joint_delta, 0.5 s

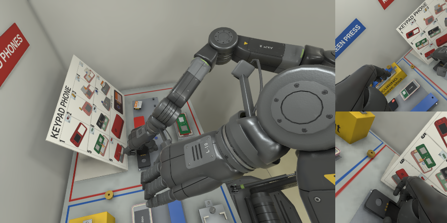R joints 98 28 -113 80 -115 46 -121, 626 -127 878, 0 0 -100, 99 16 0, 31, tips 16 15 108, 16 79 109, 7 43 74, -10 40 66, -21 39 59. L joints 104 27 -67 100 68 -104 65, 501 80 1157, 0 0 -100, -100 0 0, 96, tips 15 12 123, 21 -106 124, 4 -106 125, -13 -107 122, -28 -104 102. Torso joints 275. Base. Camera 526 195 1470, -1 -67 -74, -100 4 -3

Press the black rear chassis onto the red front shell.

R489499497496485491510500t500500500i501500500m500500500r500500500l499500500 L500500500499500500500500 B500500500
